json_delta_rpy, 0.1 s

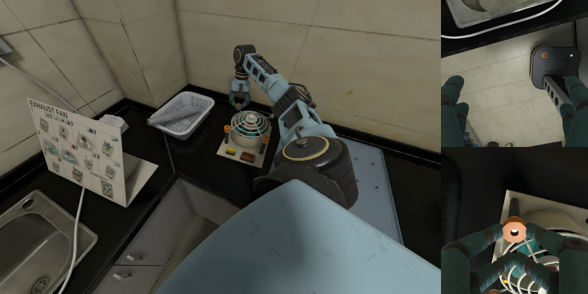R 448 -573 115, -9 12 -99, -82 -57 0, 19, tips 18 -17 130, 19 18 130, -19 5 126, -19 -5 125. L 231 391 296, 0 0 -100, 0 -100 0, 112, tips 19 66 131, 19 -66 131, -19 -66 131, -19 66 131. Base. Head -48 51. Camera 103 -57 565, 42 -46 -78, -74 -67 0

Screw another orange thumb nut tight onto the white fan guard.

{"right": {"position": {"x": 1.8, "y": 0.0, "z": 0.0}, "rotation": {"roll": 0.1, "pitch": 0.1, "yaw": -7.2}, "grip": 0.04}}
